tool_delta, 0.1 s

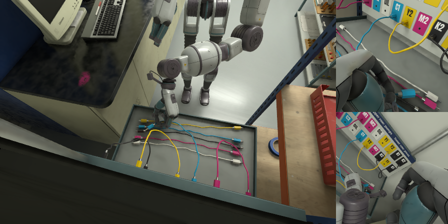R -62 406 513, -31 95 0, -25 -8 -97, 17, tips 24 32 134, 25 84 135, 9 54 93. L -100 700 311, -58 73 -36, -65 -13 75, 0, tips 25 -49 134, 27 -66 137, 9 -57 76. Base. Camera 1539, -7 88 46, 100 7 0

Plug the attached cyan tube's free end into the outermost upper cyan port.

R500500500500500500501t500499500i500501501m500500499 L497498484502500498500t501486492i503513492m500501501 B500500500
